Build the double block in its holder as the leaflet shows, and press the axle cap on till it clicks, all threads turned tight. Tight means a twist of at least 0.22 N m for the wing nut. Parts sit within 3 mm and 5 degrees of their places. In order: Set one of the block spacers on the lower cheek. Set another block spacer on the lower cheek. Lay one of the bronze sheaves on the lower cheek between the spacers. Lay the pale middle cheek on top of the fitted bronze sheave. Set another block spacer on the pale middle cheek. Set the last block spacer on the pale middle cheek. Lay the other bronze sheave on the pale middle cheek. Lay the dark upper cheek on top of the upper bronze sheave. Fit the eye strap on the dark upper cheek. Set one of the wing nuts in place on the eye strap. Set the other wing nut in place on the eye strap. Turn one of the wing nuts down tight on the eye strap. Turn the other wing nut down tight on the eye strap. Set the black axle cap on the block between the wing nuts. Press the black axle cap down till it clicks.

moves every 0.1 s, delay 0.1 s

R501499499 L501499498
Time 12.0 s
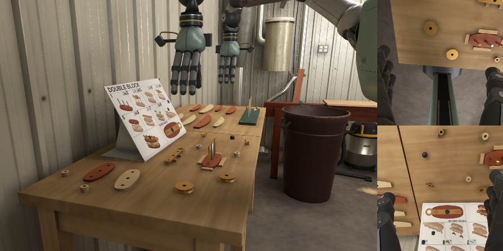C514 R543520533500600500472500404126t500425645i523574647m500574647r477574647e616432539 L504517431501600499528501596126t500576645i523426647m500426647r477426647e544430368

B502499498
B509498494
B518495489
B526492484
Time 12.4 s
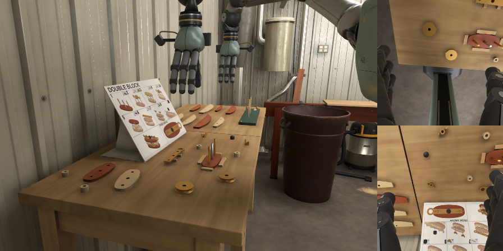C514 R543519536500600500470500404126t500425645i523574647m500574647r477574647e615432541 L501516435500600500529500596126t500576645i523426647m500426647r477426647e540430372

B533490479
B539489474
B545487470
B548485469
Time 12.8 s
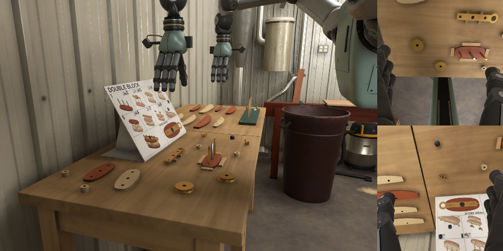C514 R538520551501600500464500407126t500425645i523574647m500574647r477574647e611432549 L490517453501600499536500593126t500576645i523426647m500426647r477426647e528430385

B549485468
B549485467
L502499499 B548485468
B545486471
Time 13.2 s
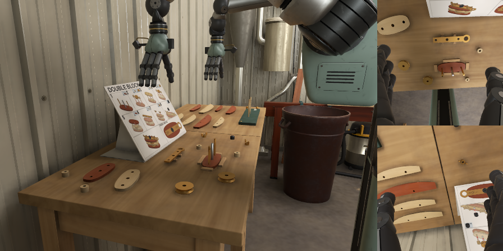C514 R533520577500600500454500411126t500425645i523574647m500574647r477574647e606432569 L474517485501600499546501589126t500576645i523426647m500426647r477426647e502430415

B541488473
B536490476
B529492481
B521494486
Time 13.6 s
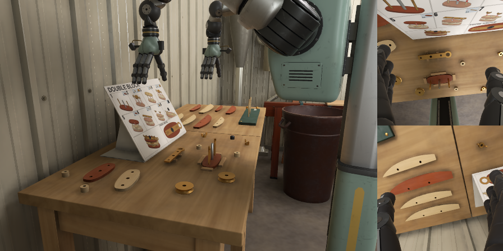C514 R531520595500600499448500415126t500425645i523574647m500574647r477574647e604432580 L466517507500600499552501585126t500576645i523426647m500426647r477426647e488430435

B512496492
hold
hold
hold
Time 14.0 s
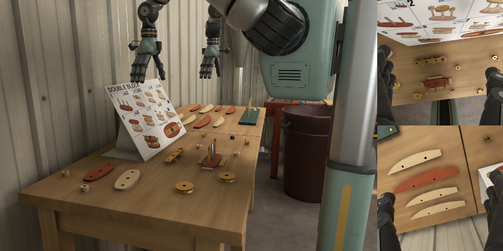C514 R532520598500600500447500415126t500425645i523574647m500574647r477574647e604432583 L465517511500600499553501585126t500576645i523426647m500426647r477426647e486429439

hold
hold
hold
hold
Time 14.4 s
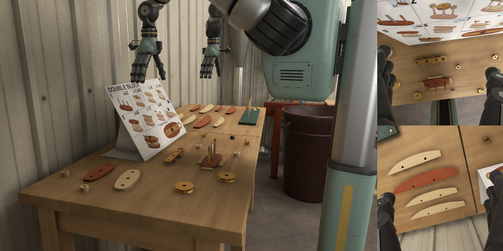C514 R531520598500600499447500416126t500425645i523574647m500574647r477574647e603432583 L465517511500600499553501585126t500576645i523426647m500426647r477426647e486430439

R501498497
hold
hold
Rt500502500i500498500m500498500r500498500 L497503490500493500500t500498500i500502500m500502500r500502500
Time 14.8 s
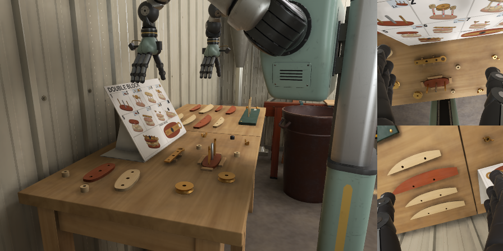C514 R532520597500600500447500415126t500425645i523574647m500574647r477574647e603432583 L465517511500600499553501585126t500576645i523426647m500426647r477426647e486430439

R500498499t500505500i500495500m500495500r500495500 L494508480500485500500t500494500i500506500m500506500r500506500
Rt500508500i500492500m500492500r500492500 L490512468500475500500t500491500i500509500m500509500r500509500
Rt500510500i500490500m500490500r500490500 L486515458500468500500t500490500i500510500m500510500r500510500
Rt500510500i500490500m500490500r500490500 L484518452500463500500t500490500i500510500m500510500r500510500
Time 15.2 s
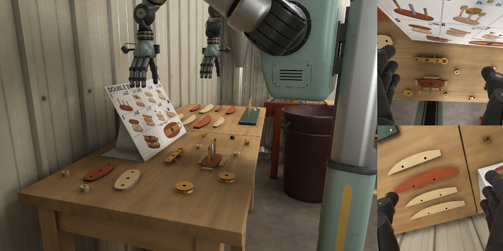C514 R531520598500600499447500415118t500431645i523566647m500566647r477566647e603432583 L462521501500600499527501596116t500568645i523434647m500434647r477434647e482432432

Rt500508499i500490499m500490499r500490499 L484519450500460500500t500492500i500510500m500510500r500510500
Rt500506499i500490499m500490499r500490499 L484520449499459500500t500494500i500510500m500510500r500510500
Rt500506500i500489500m500489500r500489500 L482520449499459499500t500494500i500511500m500511500r500511500e490517461
Rt500507500i500489500m500489500r500489500 L478520453499459499500t500493500i500511500m500511500r500511500e493517466
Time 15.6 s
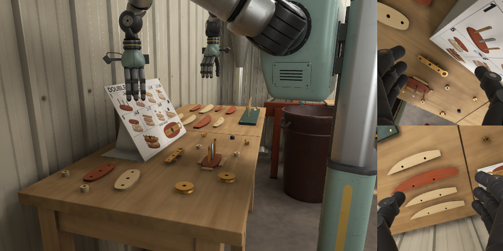C514 R531519597500600500447500415093t500441645i523552646m500552646r477552646e603432583 L453531476501600499460502591092t500559646i523448647m500448647r477448647e473442408

Rt500508500i500489500m500489500r500489500 L475519458499459500500t500492500i500511500m500511500r500511500e494519473
Rt500509500i500489500m500489500r500489500 L467520464499458500500t500492499i500511500m500511500r500511500e494519482
Rt500509500i500489500m500489500r500489500 L460520471500459500500t500491499i500511500m500511500r500511500
Rt500510499i500488500m500488500r500488500 L456520476500460499500t500491500i500512500m500512500r500512500
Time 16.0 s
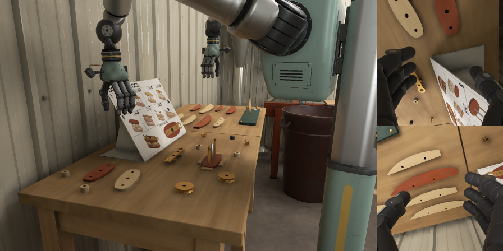C514 R531519597500600500447500415071t500450645i523538647m500538647r477538647e603432583 L438540461503600500414503550071t500550645i523462647m500462647r477462647e471450398

Rt500510499i500488500m500488500r500488500 L453519478499459499500t500490500i500512500m500512500r500512500
Rt500510500i500489500m500489500r500489500 L451519479499458500500t500490500i500511500m500511500r500511500
Rt500510500i500495500m500495500r500495500 L453520480500460500500t500490500i500505500m500505500r500505500
Rt500511500i500496500m500496500r500496500 L457520482500463500500t500489500i500504500m500504500r500504500
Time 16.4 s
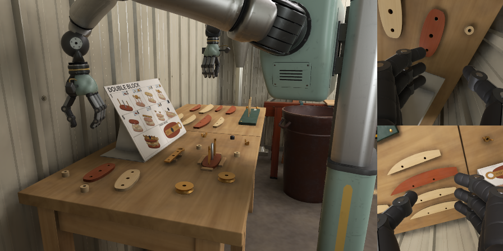C514 R531520597500600500447500415047t500461645i523526647m500526647r477526647e603432583 L417549452505600501401505490048t500539645i523474647m500474647r477474647e467459402

Rt500512500 L461519483500467501500t500489500
Rt500502500 L474518488500477501500t500498500
Rt500512497i500493498m500493498r500493498 L486515494500487501500t500492498i500505499m500505499r500505499
Rt500502500i500499500m500499500r500499500 L495508498500495501500t500498500i500500499m500500499r500500499
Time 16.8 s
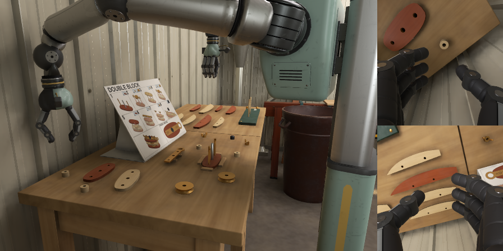C514 R531519597500600500447500415035t500470645i523523646m500523646r477523646e603432583 L404558447504600502411505454037t500531645i523477647m500477647r477477647e465467410

Rt500504500i500501500m500501500r500501500 Lt500495500i500499500m500499500r500499500
Rt500507499i500498500m500498500r500498500 Lt500494499i500502500m500502500r500502500
Rt500500501i500502501m500502501r500502501 L502498500500500500500t500485495i500508498m500508498r500508498
Rt500500501 L502499500t500498500i500499500m500499500r500499500
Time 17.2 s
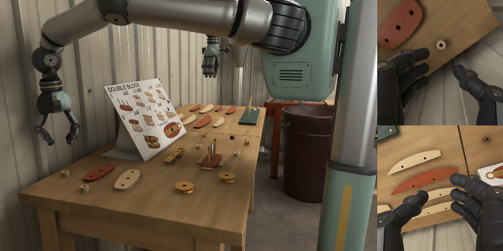C514 R531519597500600500447500415028t500476644i523522646m500522646r477522646e604432583 L404558447504600502412504453026t500523644i523480646m500480646r477480646e465468410

hold
Ri500501500m500501500r500501500 Lt500505502
R502499499
L503498499
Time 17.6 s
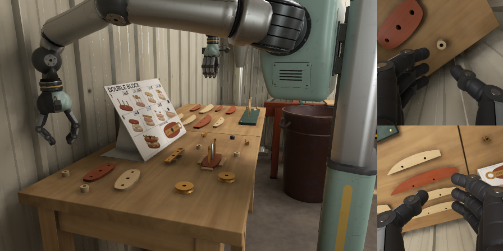C514 R531519597500600500447500415032t500474645i523524647m500524647r477524647e604432583 L404558447504600502412504453030t500524644i523476646m500476646r477476646e465468410

hold
hold
hold
R502499500
R503499501
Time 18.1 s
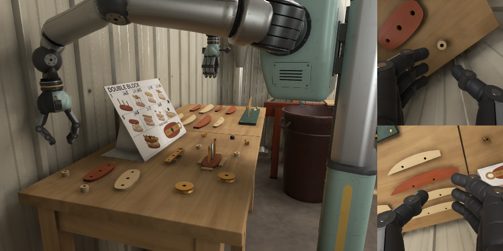C514 R532519597500600500447500415032t500474645i523524647m500524647r477524647e604432583 L404558447504600502412504453031t500525645i523476646m500476646r477476646e465468410

R505498503500501501500
R508498506500502501500
R512498509500503501500
R514497511501503502500e511500501
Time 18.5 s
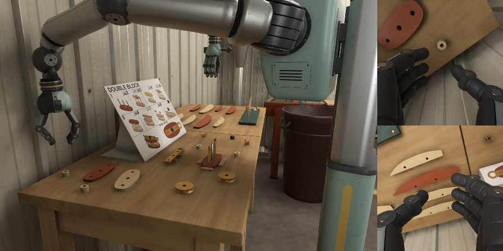C514 R534519600499600500444499417032t500474645i523524647m500524647r477524647e607433584 L404558447504600502412504453031t500525645i523476646m500476646r477476646e465468410

R517497513501504502500e515499500
R520498514500504502500e517501501
R523499515499505503500e520504503
R524500515499506503500e523505503
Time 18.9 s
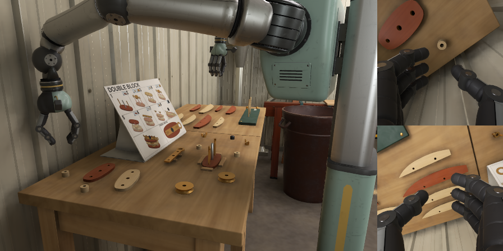C514 R542518606495600500439497421032t500474645i523524647m500524647r477524647e617433584 L404558447504600502412505453031t500525645i523476646m500476646r477476646e465468410

R526502514499506503500e525507502
R527504513499505504500e527509502
R528507511498506505500e529512502
R527510509497506505500e529515503
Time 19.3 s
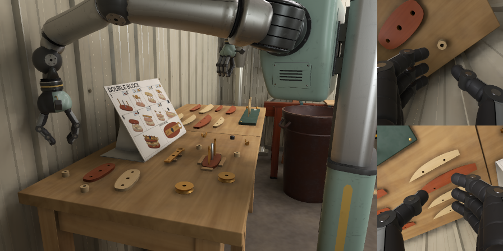C514 R554520612489599498433491427032t500474645i523524647m500524647r477524647e631438585 L404558447504600502412504453031t500525645i523476646m500476646r477476646e465468410

R526514506496505505500e528519503
R523517502495504505500e528523503
R520521497495504506500e527526502
R515524492494503507500e525529502
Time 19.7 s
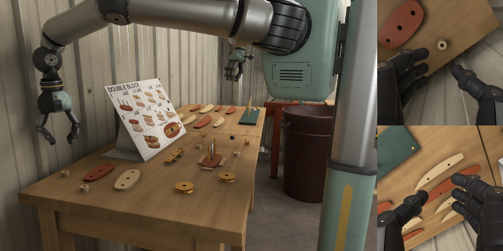C514 R563528613480598492429480432032t500474645i523524647m500524647r477524647e645449586 L404558447504600502412504453031t500525645i523476646m500476646r477476646e465468410

R509526487493502507500e521533503
R503528481492500507500e517537504
R496528476492498508500e513539504
R488528469491497509500e508542504
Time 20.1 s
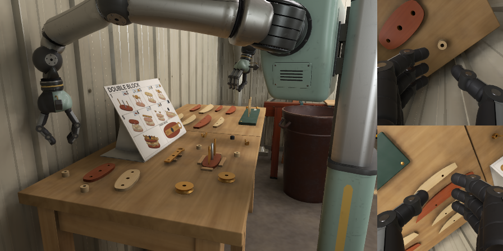C514 R564541605469593480432464436032t500474645i523524647m500524647r477524647e654466587 L404558447504600502412504453031t500525645i523476646m500476646r477476646e465468410

R480527463491495509500e502545506
R474524457492493509500e496546505
R469521451492491510500e490547505
R463516445492489511500e482547506
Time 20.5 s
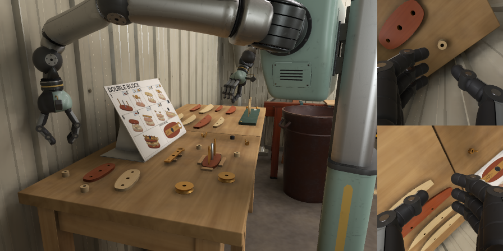C514 R551552587459584465445446436032t500474645i523524647m500524647r477524647e652485589 L404558447504600502412504453031t500525645i523476646m500476646r477476646e465468410

R458509440492486511500e472546507
R457503435493485510500e464543507
R457497432495484510500e458537506
R459492427497482511500e453531505
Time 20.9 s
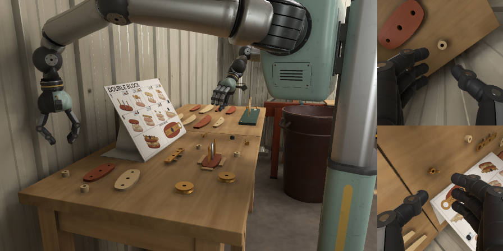C514 R535554562456574449467434433032t500474645i523524647m500524647r477524647e643499592 L404558447504600502412504453031t500525645i523476646m500476646r477476646e465468410

R464488426498480511500e449523504
R470485425499479510500e445516503
R477483424501479510500e442509501
R485484426503478509500e442502499
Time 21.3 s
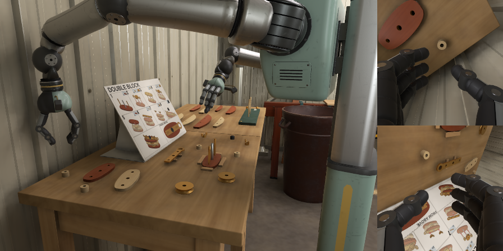C514 R518548525465566434503430429032t500474645i523524647m500524647r477524647e615510594 L404558447504600502412504453031t500525645i523476646m500476646r477476646e465468410

R493484428504477509500e440495497
R500486432506477509500e441489494
R506490438507478508500e445484492
R512494443508478507500e446478489
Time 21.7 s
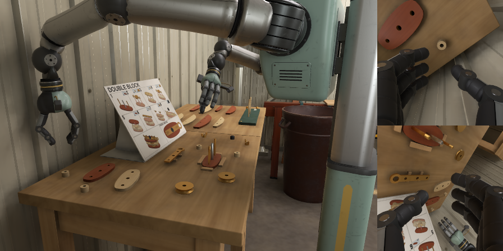C514 R517542495481569430537439430032t500474645i523524647m500524647r477524647e589505591 L404558446504600502412504453031t500525645i523476646m500476646r477476646e465468410

R518499451510479507500e449474486
R521503459511480506500e453471484
R523507467512481505500e457469482
R525510475513481505500e461465480
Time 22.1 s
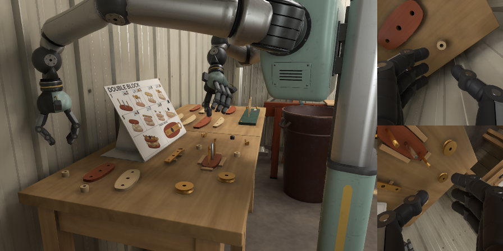C514 R526544476495579439563455437032t500474645i523524647m500524647r477524647e567493584 L404558446504600502412505453031t500525645i523476646m500476646r477476646e465468410

R524512483513482505500e466464479
R524514490513483504500e470466479
R523516497514485504500e474467476
R521517503514486504500e478467477
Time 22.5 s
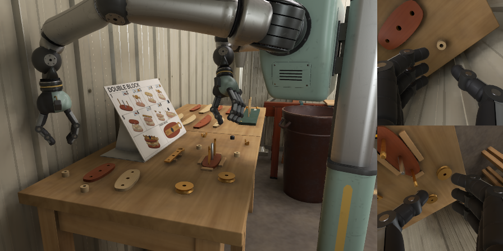C514 R536551472503590456581472448032t500474645i523524647m500524647r477524647e553477574 L404558446504600502412505453031t500525645i523476646m500476646r477476646e465468410

R519516508513488503500e483470477
R516514511513489502500e485471478
R514513514512490502500e488473478
R512512516512491502500e490475479
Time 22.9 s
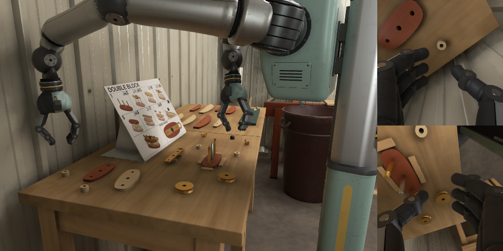C514 R543558477505597476590485459032t500474645i523524647m500524647r477524647e546464564 L404558446504600502412505453031t500525645i523476646m500476646r477476646e465468410

R510510516511493502500e492479481
R509508516510494502500e494482483
R507507516509495501500e495484485
R505505514507496501500e497487488
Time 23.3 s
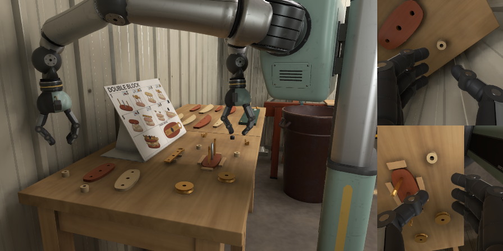C514 R546562484504600491594493466032t500474645i523524647m500524647r477524647e543455556 L404558446504600502412505453031t500525645i523476646m500476646r477476646e465468410

R504504511506496501500e497490490
R504503509505497501500e498491492
R503501507503498501500e500494495
R502500504
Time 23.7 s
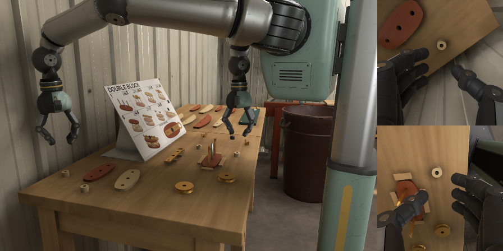C514 R547564489503600498595496470032t500474645i523524647m500524647r477524647e542452552 L404558446504600502412505453031t500525645i523476646m500476646r477476646e465468410

hold
hold
hold
R502507500
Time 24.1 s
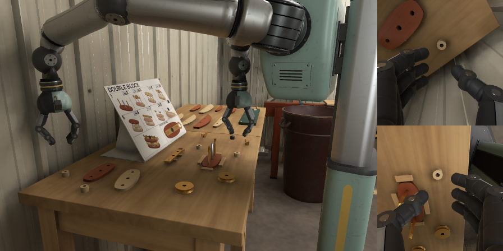C514 R547564489503600499595497470032t500474645i523524647m500524647r477524647e543451552 L404558446504600502412505453031t500525645i523476646m500476646r477476646e465468410

R502515500500500499500
R501523500
R501528501
R501524501500500500500
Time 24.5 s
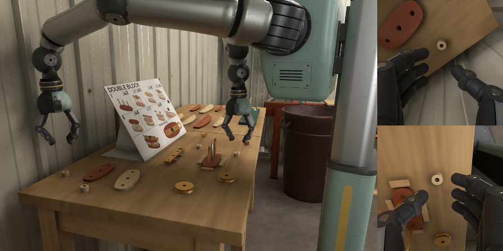C514 R547573489504600499595495470032t500474645i523524647m500524647r477524647e539460551 L404558446504600502412505453031t500525645i523476646m500476646r477476646e465468410

R502517500
R502508500
hold
hold
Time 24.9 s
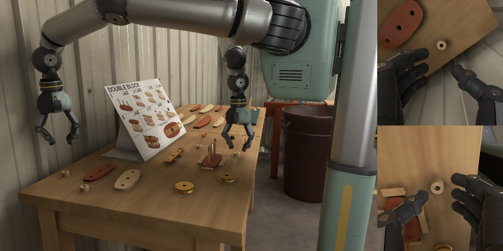C514 R548578489505600499595495470032t500474645i523524647m500524647r477524647e538464550 L404558446504600502412505453031t500525645i523476646m500476646r477476646e465468410

hold
hold
hold
R501499501
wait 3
